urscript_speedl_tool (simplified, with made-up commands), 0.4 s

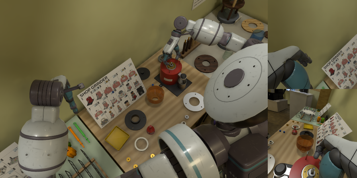R 174 1004 836, 17 96 -24, -84 2 -54, 35, tips 23 20 140, 23 96 142, 9 54 92. L -342 699 411, 0 100 0, 45 0 -89, 119, tips 21 14 152, 30 -130 154, 6 -130 154. Base. Camera 1208, -7 85 53, 100 9 0

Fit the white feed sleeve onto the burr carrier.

right: speedl(in_tool([0.016, -0.001, -0.057, 0.00, 0.00, 0.00]), a=5)
right: rq_move(181)
right: set_thumb([0.000, 0.000, 0.000])
right: set_index([0.000, 0.000, 0.000])
right: set_middle([0.000, 0.000, 0.000])
left: speedl(in_tool([0.000, 0.000, 0.000, 0.00, 0.00, 0.00]), a=5)
left: rq_move(0)
left: set_thumb([0.000, 0.000, 0.000])
left: set_index([0.000, 0.000, 0.000])
left: set_middle([0.000, 0.000, 0.000])
set_base([0.000, 0.000, 0.000])
